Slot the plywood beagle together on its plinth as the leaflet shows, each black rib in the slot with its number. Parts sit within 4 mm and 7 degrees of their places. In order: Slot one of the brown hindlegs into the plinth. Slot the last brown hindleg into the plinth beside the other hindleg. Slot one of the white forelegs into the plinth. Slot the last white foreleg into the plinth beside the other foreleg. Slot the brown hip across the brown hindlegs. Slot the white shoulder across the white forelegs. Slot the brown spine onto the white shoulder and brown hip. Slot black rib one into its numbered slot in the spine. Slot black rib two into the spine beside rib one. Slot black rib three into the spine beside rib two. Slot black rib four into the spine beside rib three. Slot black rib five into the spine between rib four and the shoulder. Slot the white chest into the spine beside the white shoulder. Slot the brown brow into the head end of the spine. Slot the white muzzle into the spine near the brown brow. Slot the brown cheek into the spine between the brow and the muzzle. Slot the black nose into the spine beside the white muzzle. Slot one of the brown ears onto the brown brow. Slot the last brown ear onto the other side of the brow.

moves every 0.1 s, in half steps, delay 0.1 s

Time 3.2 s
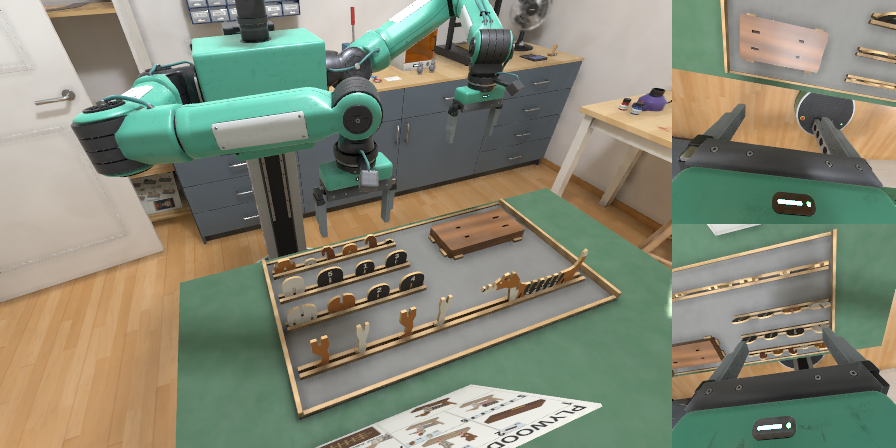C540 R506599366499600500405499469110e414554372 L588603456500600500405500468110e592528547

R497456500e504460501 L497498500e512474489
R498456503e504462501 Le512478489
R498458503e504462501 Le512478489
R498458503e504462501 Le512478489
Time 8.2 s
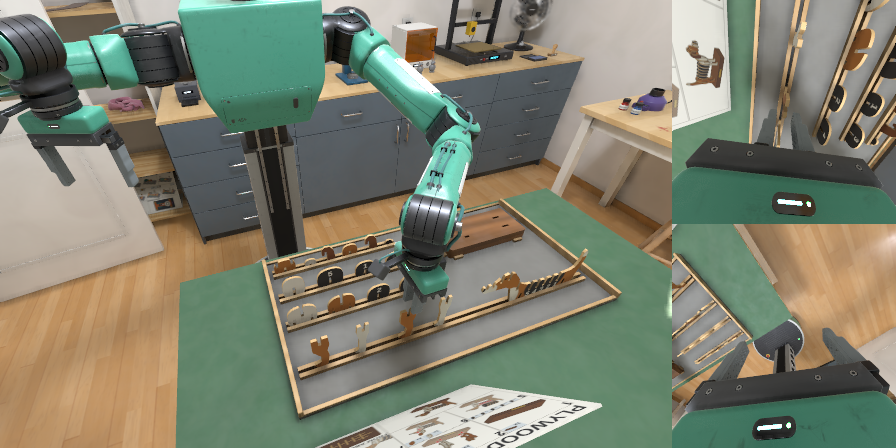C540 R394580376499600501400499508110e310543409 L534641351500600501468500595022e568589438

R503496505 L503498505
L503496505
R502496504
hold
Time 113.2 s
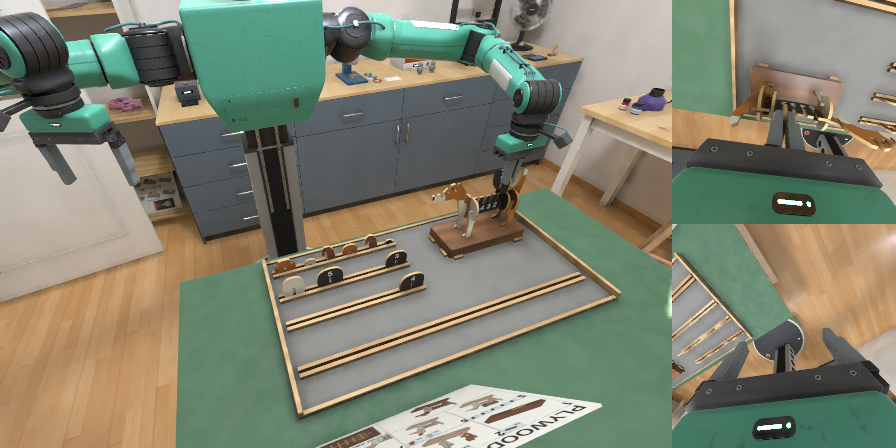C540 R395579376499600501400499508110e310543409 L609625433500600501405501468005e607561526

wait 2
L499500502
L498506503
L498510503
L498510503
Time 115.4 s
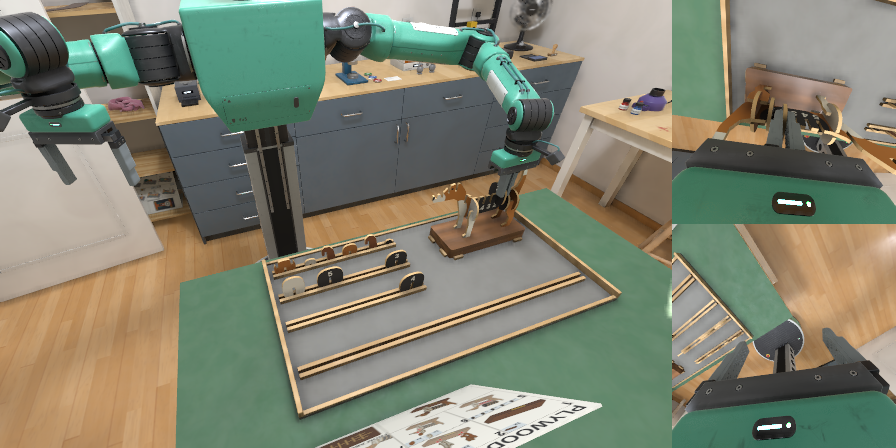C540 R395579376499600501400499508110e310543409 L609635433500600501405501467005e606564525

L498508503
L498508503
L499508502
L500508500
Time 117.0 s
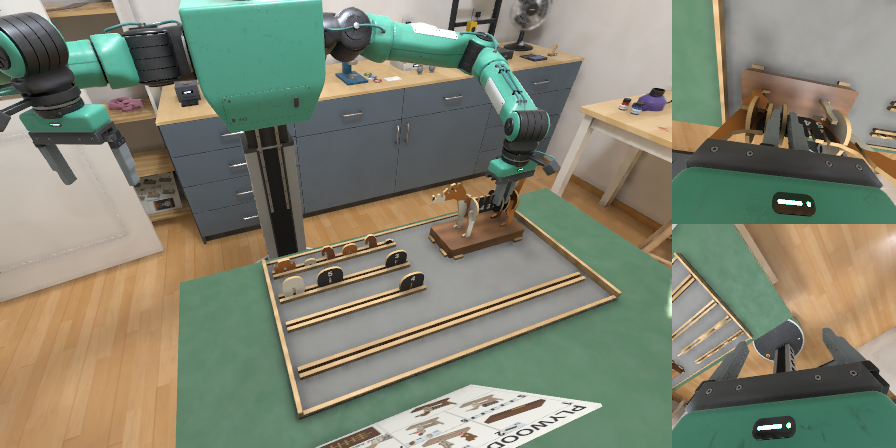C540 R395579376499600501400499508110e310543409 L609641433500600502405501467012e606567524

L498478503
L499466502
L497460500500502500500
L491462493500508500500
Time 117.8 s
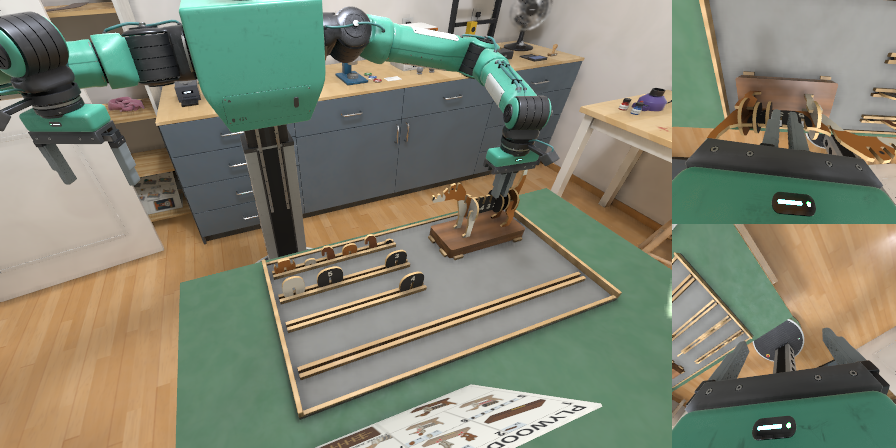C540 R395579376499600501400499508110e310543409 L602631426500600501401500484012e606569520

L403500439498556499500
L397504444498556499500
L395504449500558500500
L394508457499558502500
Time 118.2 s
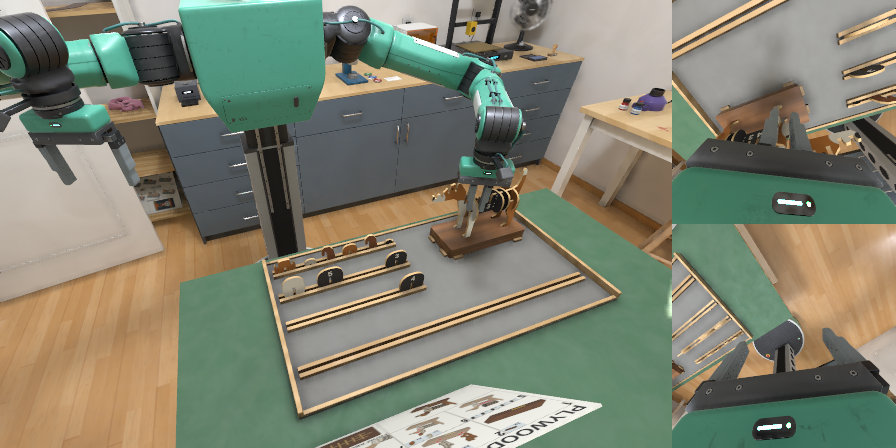C540 R394579376499600501400499508110e310543409 L581632413501600501404501527017e604579505

L390510461499558502500
L390514469500556500500
L388520477500556500500
L390528484500558500500
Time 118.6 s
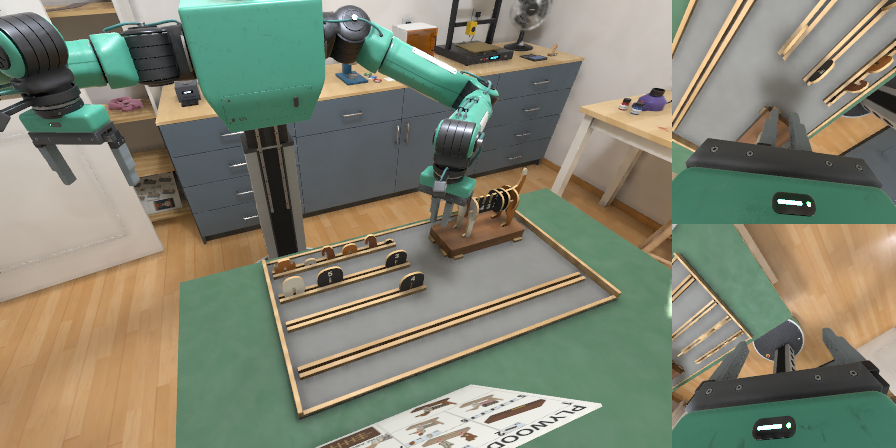C540 R394579376499600501400499508110e310542409 L553635404501600500429500570017e597591485

L394540492499556502500
L409552499499552502500
L438562504500542500500
L465562505500530500500
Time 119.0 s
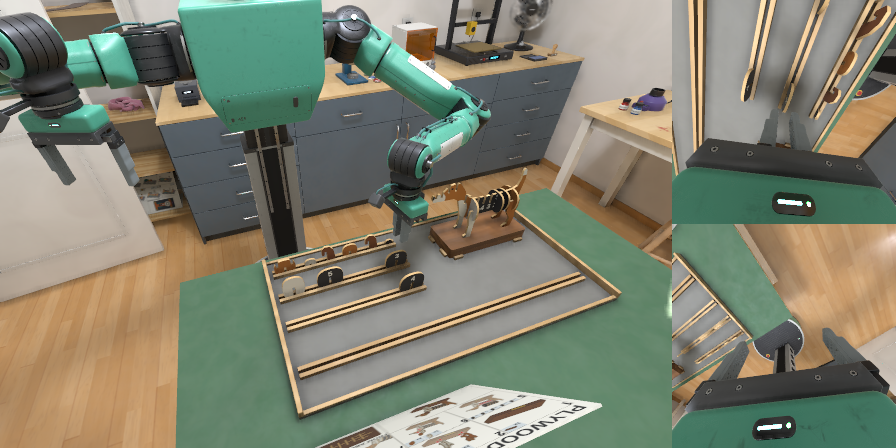C540 R394579376499600501400499508110e310543409 L535645403501600500458500591017e591597478

L483550505499516502500
L498534503
L500518503
L500508503500500500500
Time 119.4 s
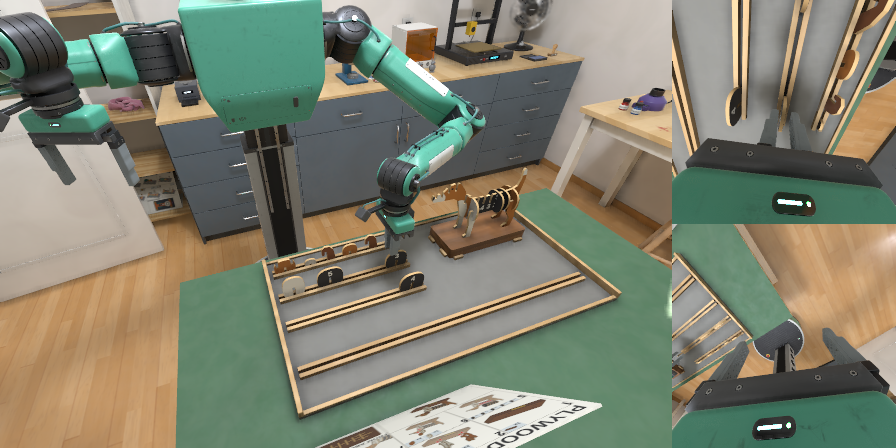C540 R394579376499600501400499508110e310543409 L531655404500600500468500595017e588601478

hold
hold
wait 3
L503498502
hold
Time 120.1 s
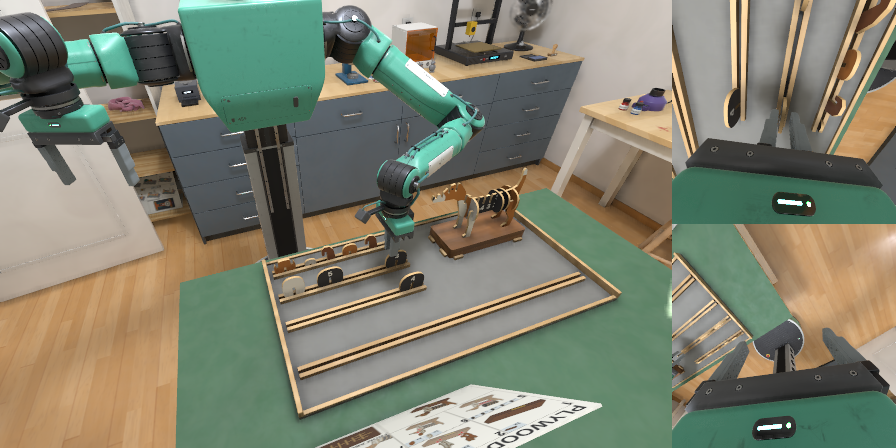C540 R394579376499600501400499508110e310543409 L531655404500600500468500595017e588602478

hold
hold
L500506503
L500516503
L500524503
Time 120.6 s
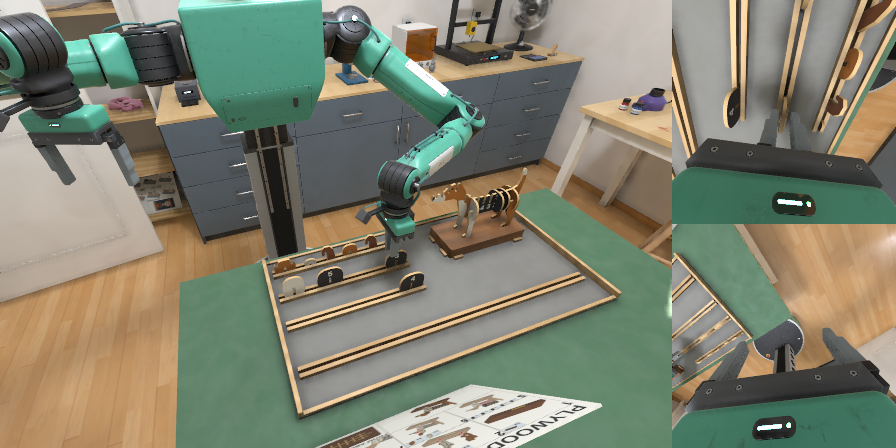C540 R394579376499600501400499508110e310543409 L532657404500600500468500595017e588602478

L500526500
L499524502
L500518503
L500508503
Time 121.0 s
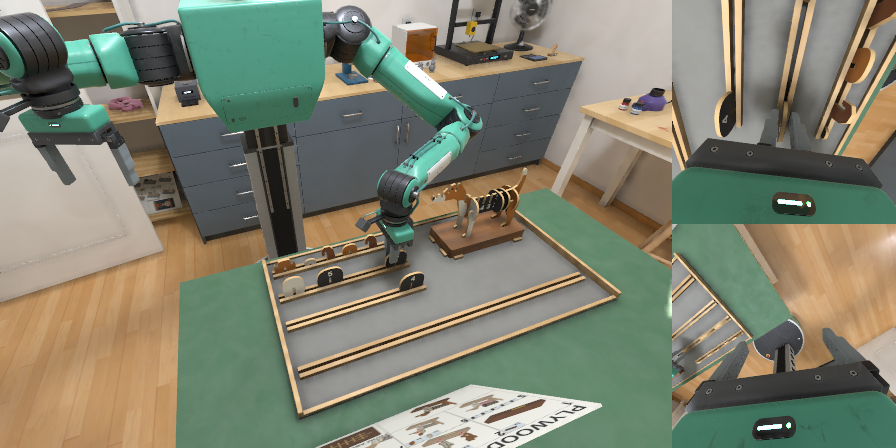C540 R394579376499600501400499508110e310543409 L532662404500600500468500595017e587604479

hold
hold
L500498500500500500483
hold
L500500503
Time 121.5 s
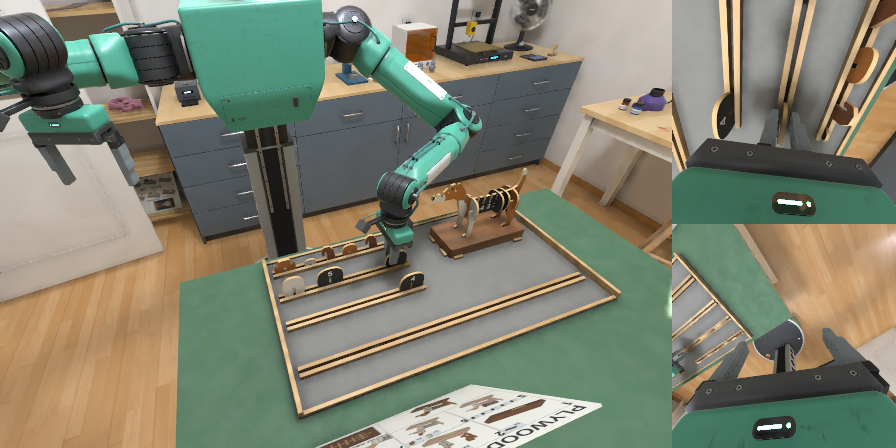C540 R394579376499600501400499508110e310543409 L532663404501600500468500595012e587604479

hold
hold
hold
L500484503
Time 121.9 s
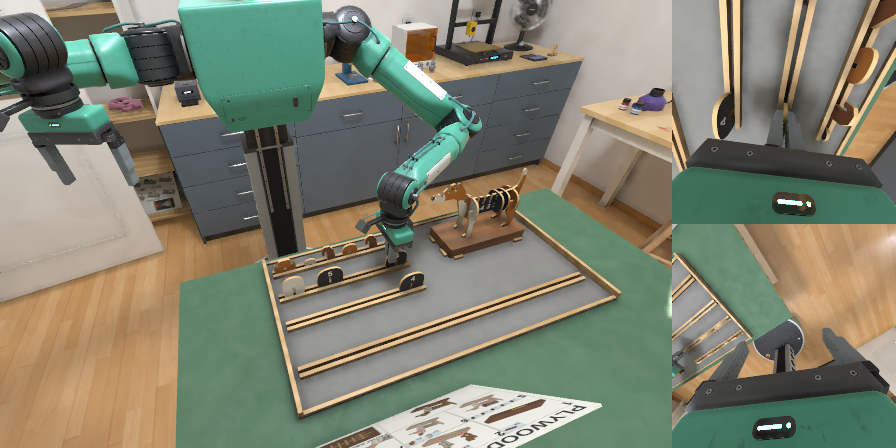C540 R394579376499600501400499508110e310543409 L532663404501600500468500595005e587604479

L502466501
L512454494500494500500
L530448485500488500500
L557444476500474500500e521468496
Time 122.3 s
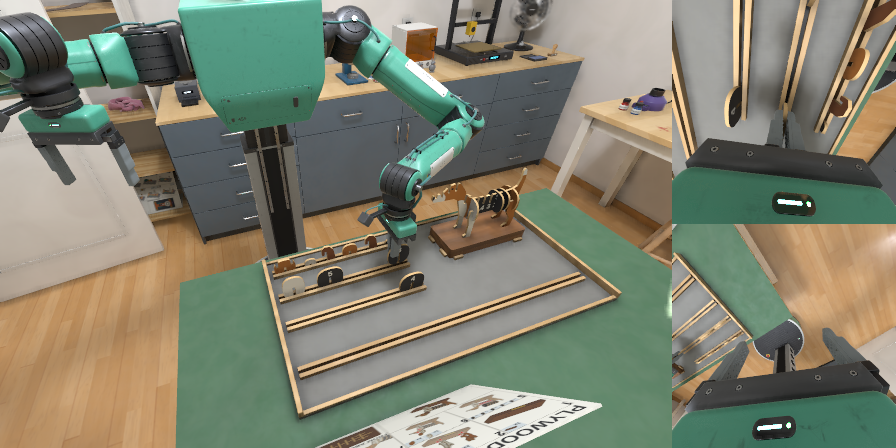C540 R394579376499600501400499508110e310543409 L534655402500600500465500594005e588602478

L585440470500460500500
L601438476500448500500
L608438486500442500500
L608440499498440499500
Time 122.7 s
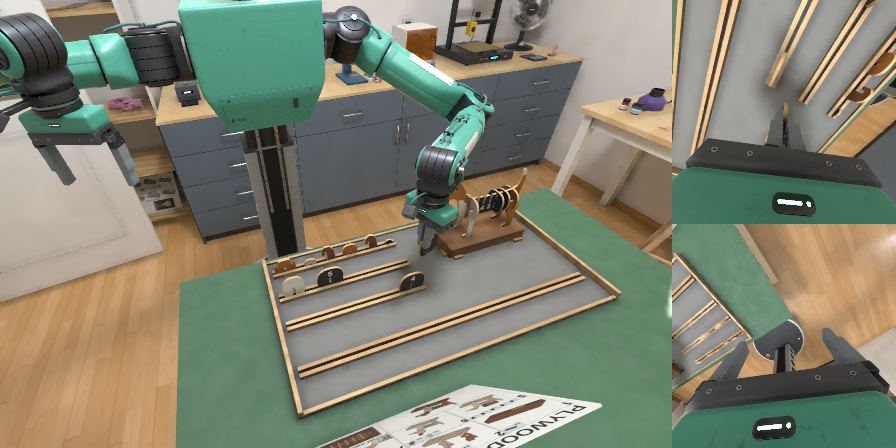C540 R394579376499600501400499508110e310543409 L553642396500600500436500577005e593594479

L608442512498438499500
L608444527500438500500
L604446542500440500500
L598450557500438500500
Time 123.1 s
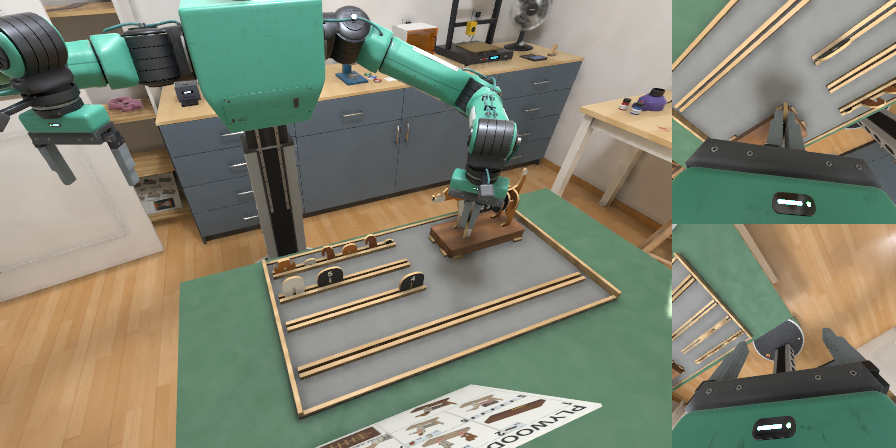C540 R394579376499600501400499508110e310543409 L580629401500600500406500534005e601585491

L594454572500438500500
L581464585500440500500
L571474594500442500500
L553486594502450501500
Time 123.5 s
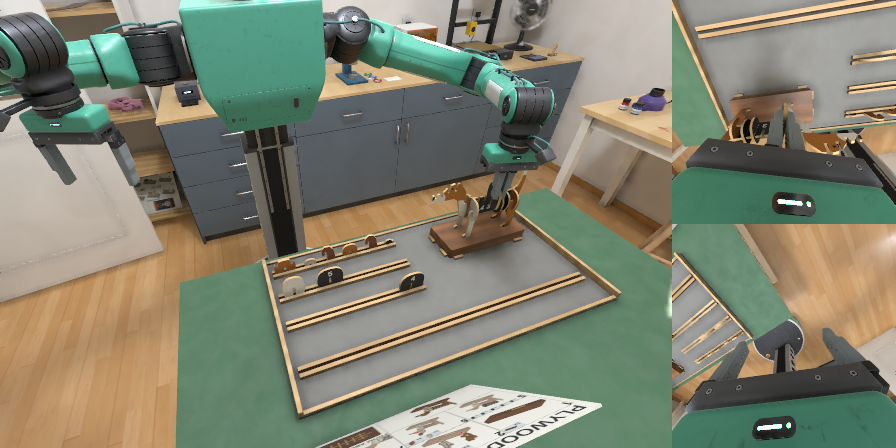C540 R394579376499600501400499508110e310543409 L597621416500600500400500493005e605577506

L537496583502462501500
L521508555501476498500
L508518529501490498500
L501518511
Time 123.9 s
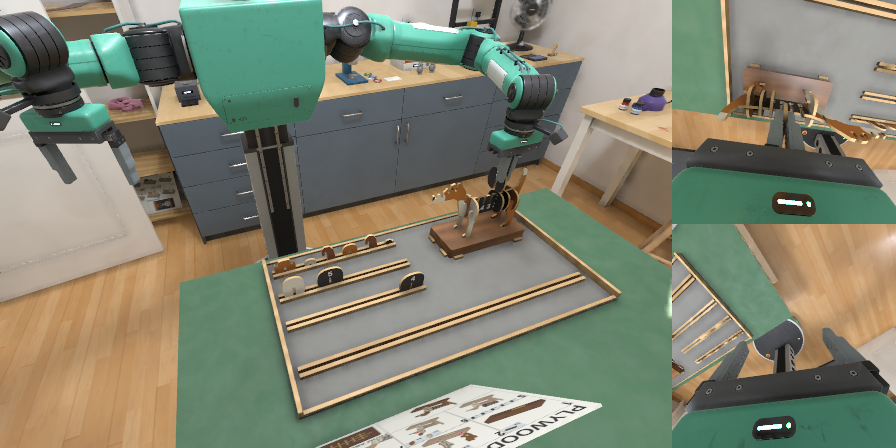C540 R394579376499600501400499509110e310543409 L604622431501600501405501469005e607564523

L499512504
hold
hold
hold
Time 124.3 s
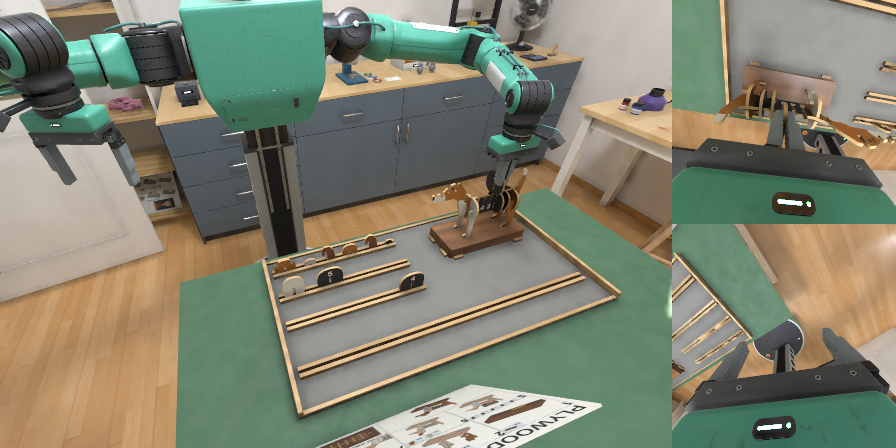C540 R395579376499600501400499508110e310543409 L605624431501600501405501468005e607563524

hold
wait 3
L497498500
hold
hold
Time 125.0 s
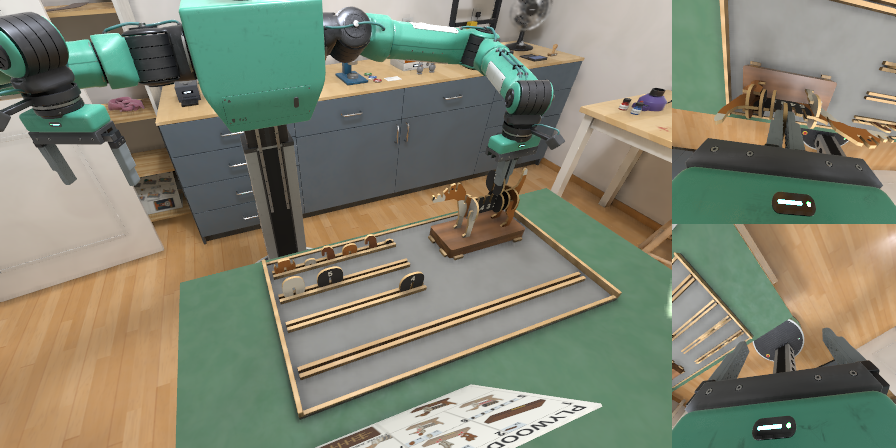C540 R394579376499600501400499508110e310543409 L604624431501600501405501468005e607563524

hold
L498500503499498502500
L498506503
L499508504
L500510503
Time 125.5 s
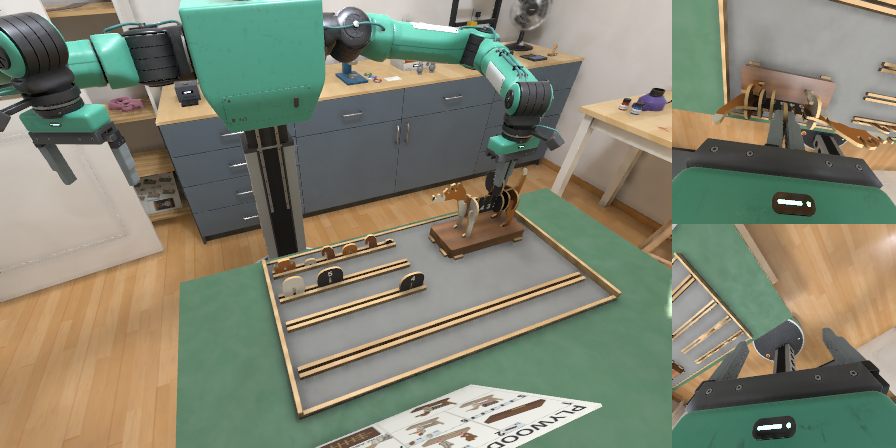C540 R394579376499600501400499508110e310543409 L604625431500600501405500468005e607563524

L499508502
L497508500
L499508502
L499510502
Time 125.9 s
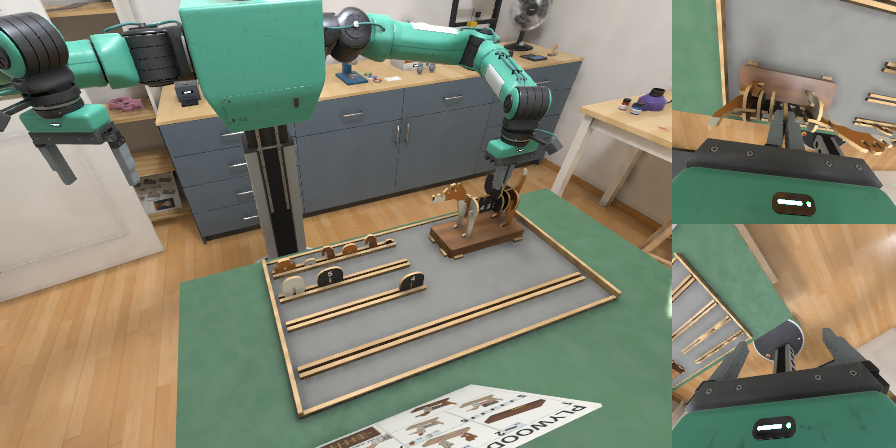C540 R395579376499600501400499508110e310543409 L604628431500600501405500468005e606564524

L499508502
L499508502
L499510502
L498510503
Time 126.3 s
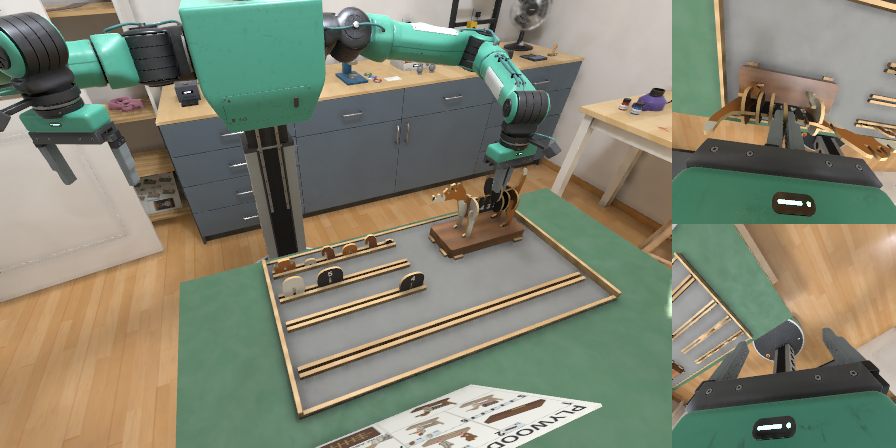C540 R395579376499600501400499508110e310543409 L604630431500600501405500468005e606565524

L498508503
L499508502
L499510502
L499510502
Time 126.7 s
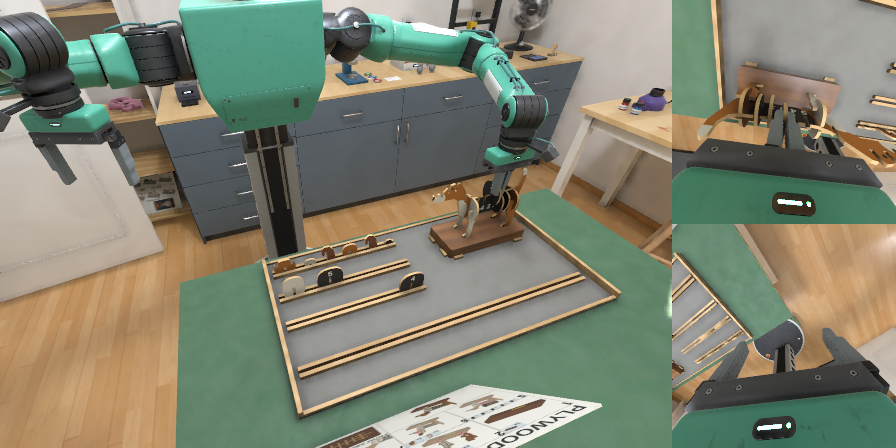C540 R394579376499600501400499508110e310543409 L604633432500600501405500468005e606566524

L499508502
L500508503
L500508503
L499508502
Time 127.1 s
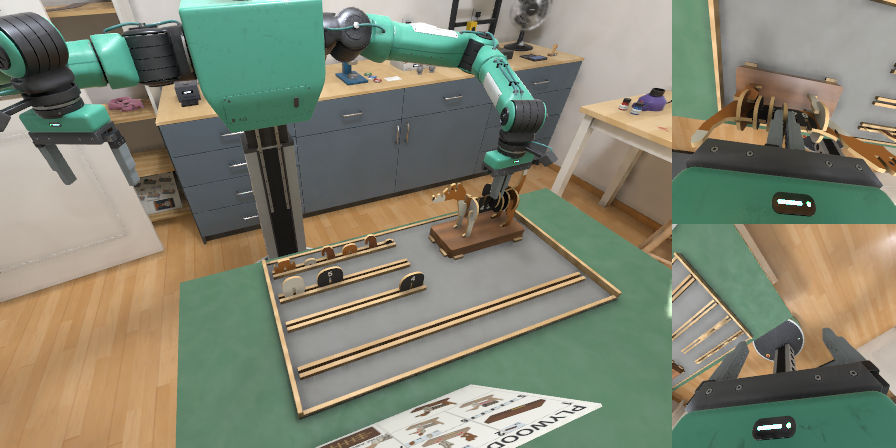C540 R394579376499600501400499508110e310543409 L604635432500600501405500468005e606566524

L497508500
L499510502
L499510502
L499508502
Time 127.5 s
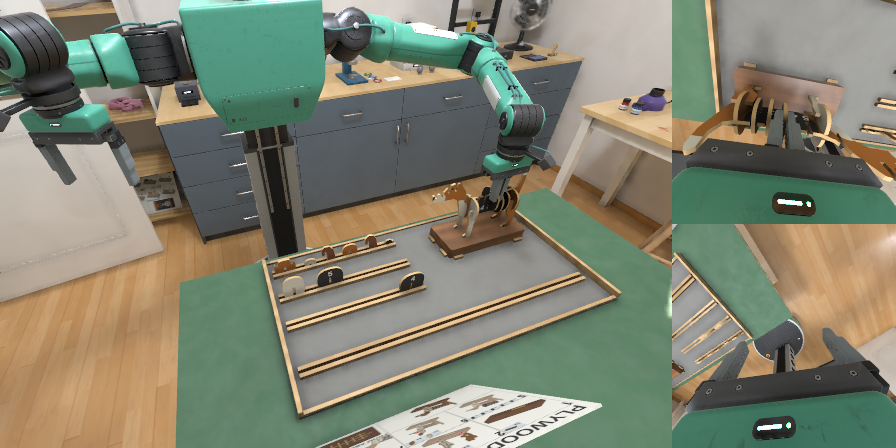C540 R394579376499600501400499508110e310543409 L604638431500600501405500468005e606567523

L499508502
L499508502
L499508502
L499508502
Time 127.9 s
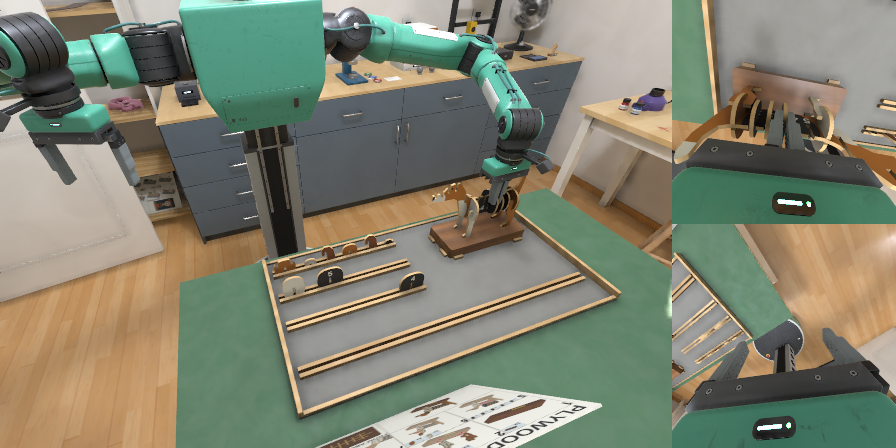C540 R394579376499600501400499508110e310543409 L604640431500600501405500468005e606568523

L499506502
hold
hold
L499500502500500500510
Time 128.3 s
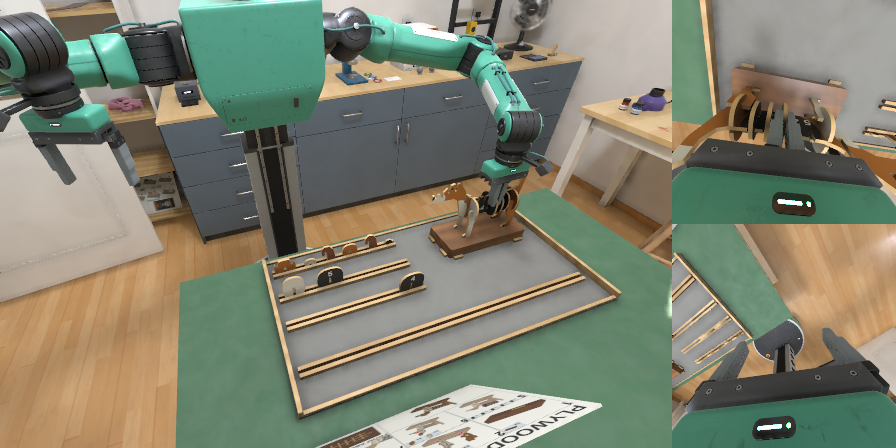C540 R394579376499600501400499508110e310543409 L604641432500600501405500468005e606569523

L499500502500500500507
hold
hold
L498492503
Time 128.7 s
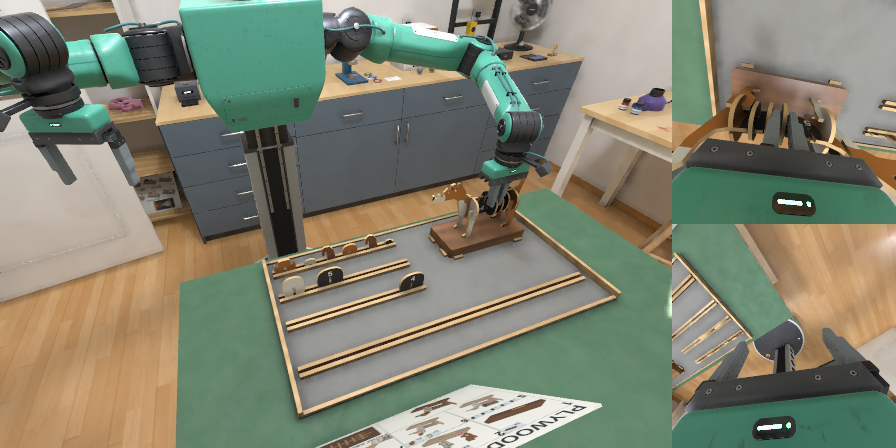C540 R395579376499600501400499508110e310543409 L604641431500600501405500468012e606569523

L498476503
L499456502
L496430499498504499500
L485418493500514500505e505478494
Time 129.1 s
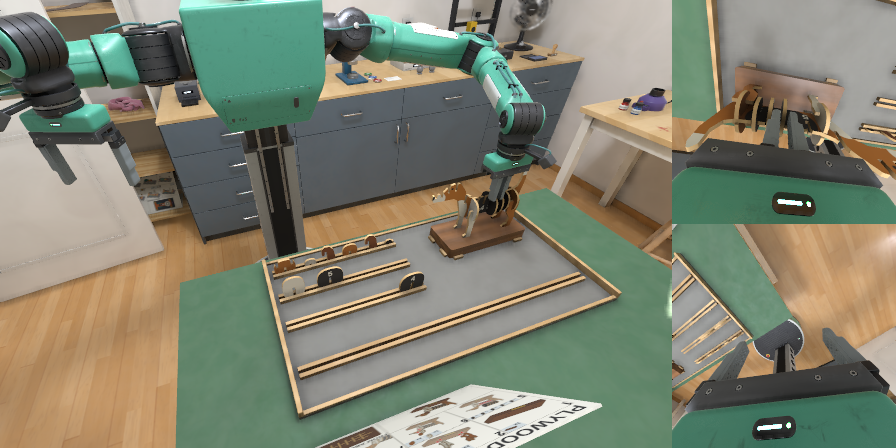C540 R395579376499600501400499508110e310543409 L604634431500600501405500468012e606567524

L471428482500528500500e503500477
L451450466500542500500e501528457
L429482448500552500500
L412506438500560500500
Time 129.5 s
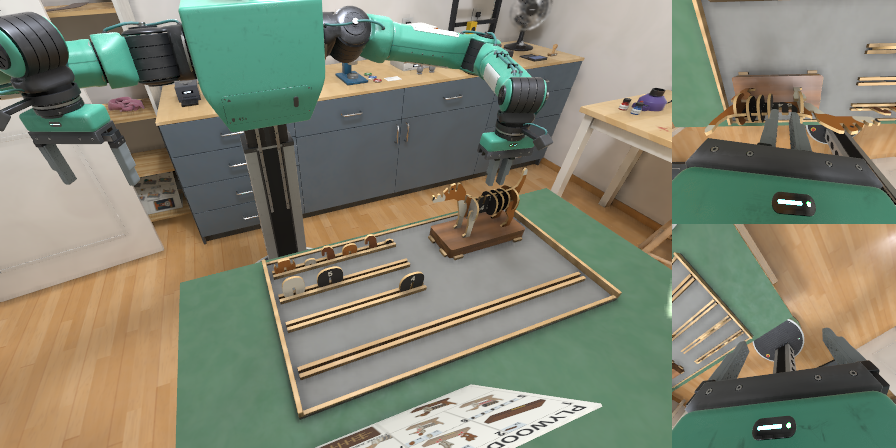C540 R394579376499600501400499508110e310543409 L594621424500600500400500498017e606569516

L405524433501562498500
L404536431501562498500
L405544433500562500500
L409546435499560502500
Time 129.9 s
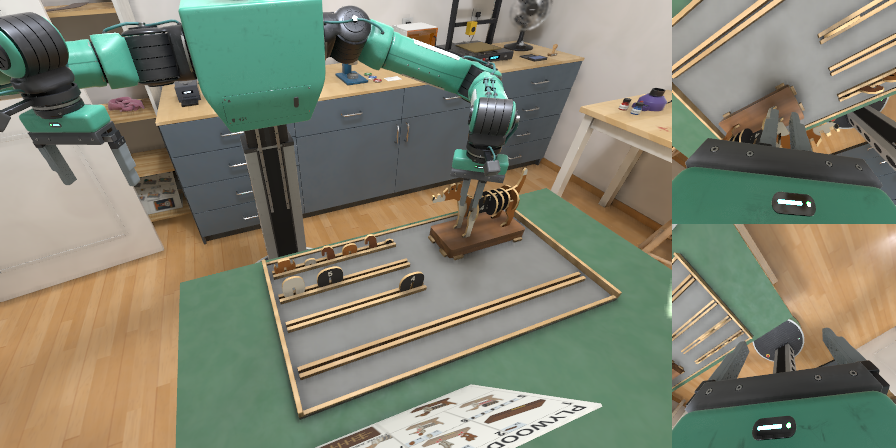C540 R394579376499600501400499508110e310543409 L575627410501600501408500539017e603581501

L409550435497560500500
L409552435498560499500
L410554436500562500500
L416554438499558502500
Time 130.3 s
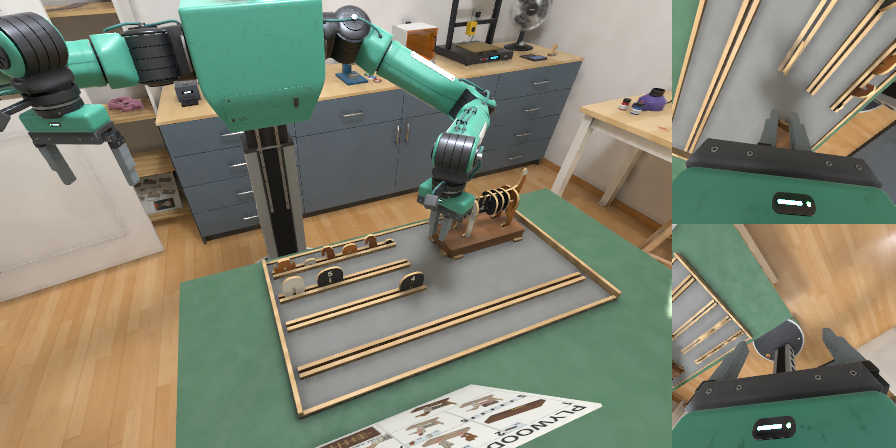C540 R394579376499600501400499508110e310543409 L555639395501600501436500577017e595592482

L424554445497550500500
L440548457498538499500
L463540476500522500500
L485532490499510502500
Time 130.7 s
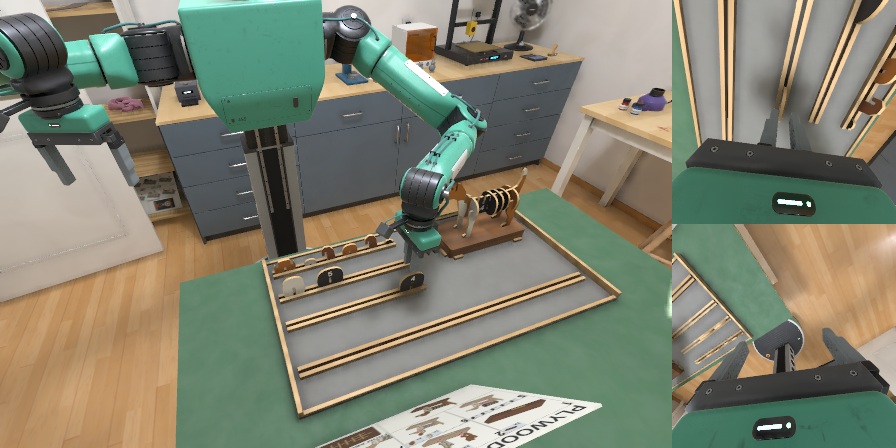C540 R394579376499600501400499508110e310543409 L539650384501600501466500594017e585599467

L496520499
L500510503
hold
hold
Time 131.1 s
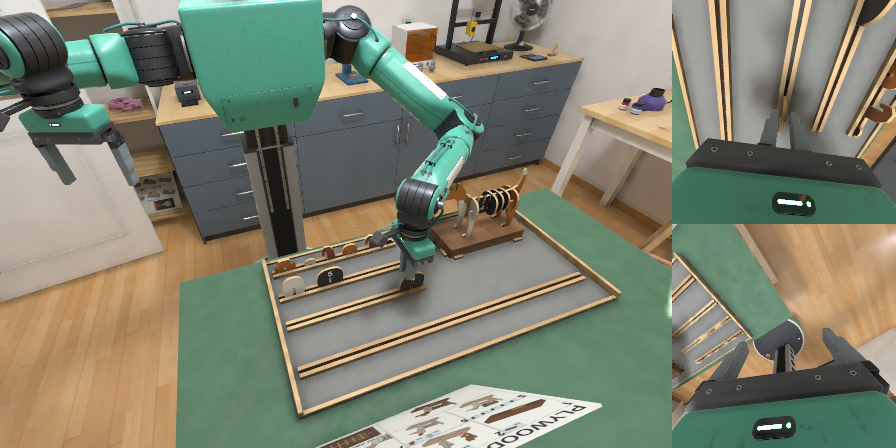C540 R394579376499600501400499508110e310543409 L538655383500600500468500595017e583601465

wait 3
L502498504
hold
hold
L502506501
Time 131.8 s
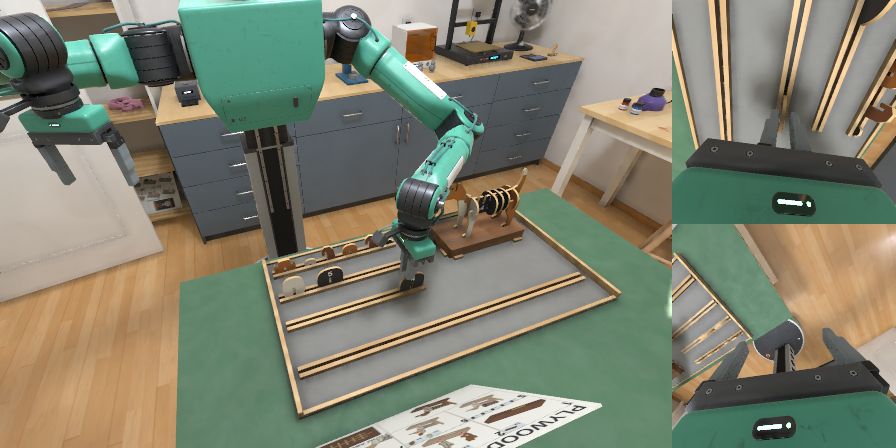C540 R394579376499600501400499508110e310543409 L538655384500600500468500595017e583601466

L502514501
L500524503
L500528503
L502524501
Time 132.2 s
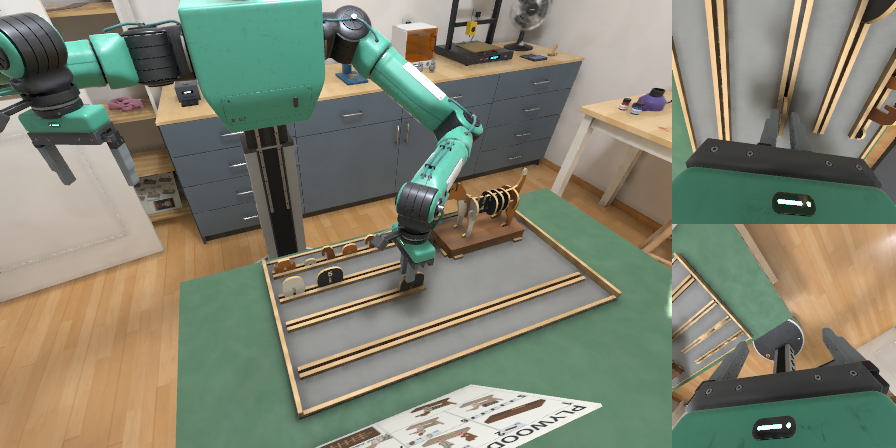C540 R394579376499600501400499508110e310543409 L538658383500600500468500595017e583602466

L502518501
hold
hold
L500498503498500499483
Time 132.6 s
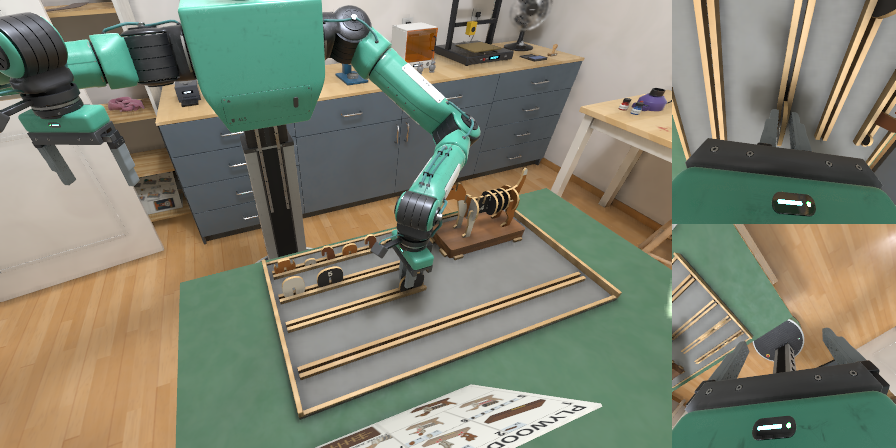C540 R394579376499600501400499508110e310543409 L539662383500600500468500595017e582603466

hold
hold
hold
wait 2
L502484501
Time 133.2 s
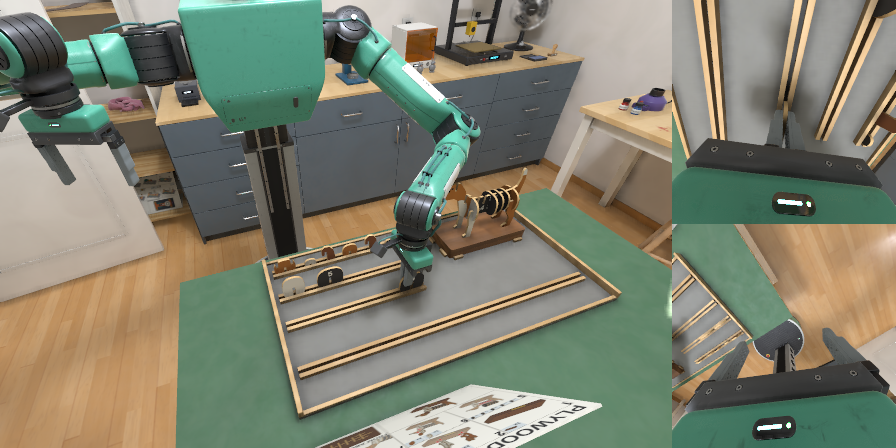C540 R394579376499600501400499508110e310543409 L538662384501600500468501595005e582603467

L502466501500498500500
L509444502500492500500e515476494
L522426505500484500500
L544414512502470501500
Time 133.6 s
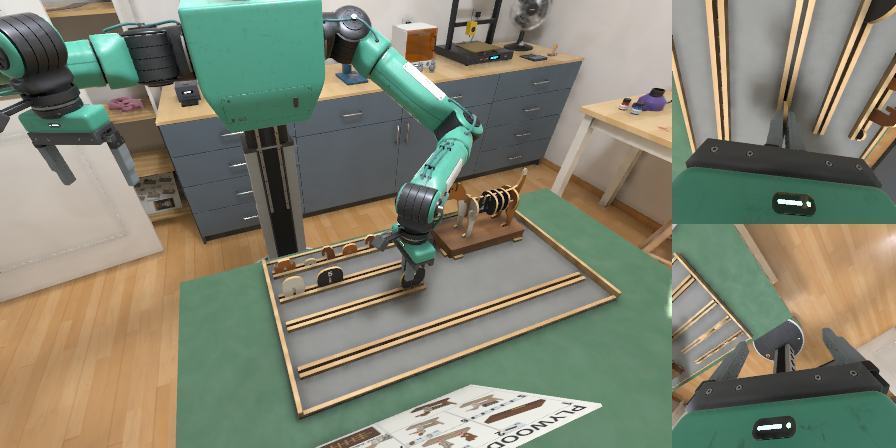C540 R394579376499600501400499508110e310543409 L539656383501600500466501594005e584601466

L565414521502454501500
L579420529500446500500
L587430538500444500500
L589440545500442500500
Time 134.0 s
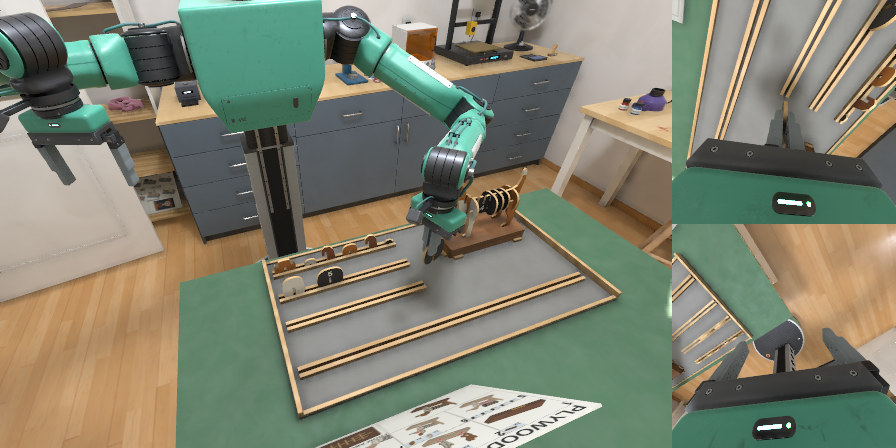C540 R394579376499600501400499508110e310543409 L555635388501600500434501575005e593592475

L589444552500442500500
L588450560500444500500
L586458566502444501500
L582464573502444501500
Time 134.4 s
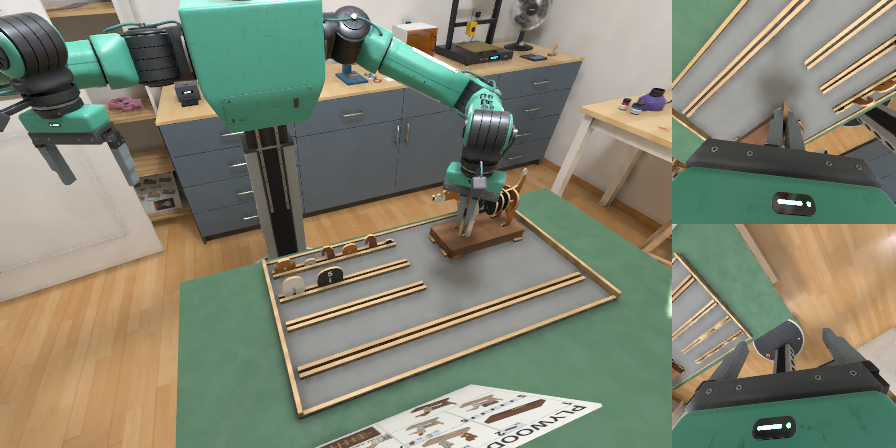C540 R394579376499600501400499508110e310543409 L575624400500600500408501539005e601585490

L580470579500444500500
L574478587501442498500
L564488589503444500500
L551498581500450500500
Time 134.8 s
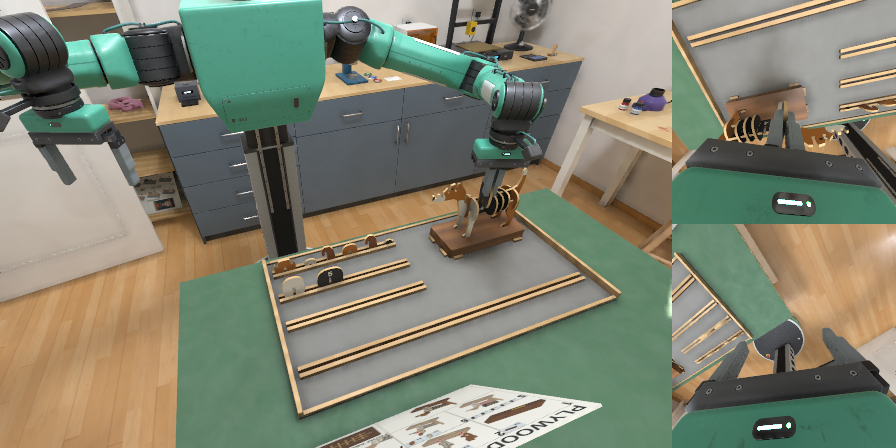C540 R394579376499600501400499508110e310543409 L591619415501600500400501501005e605577506

L536508567500456500500
L519516543500470500500
L508522522500486500500
L501518508
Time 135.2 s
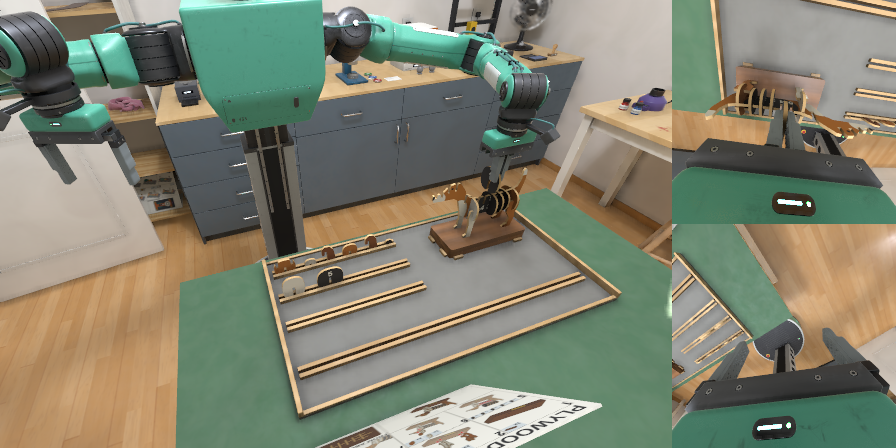C540 R394579376499600501400499508110e310543409 L599620429500600500405501469005e606566522

L499510504
hold
hold
L499498502
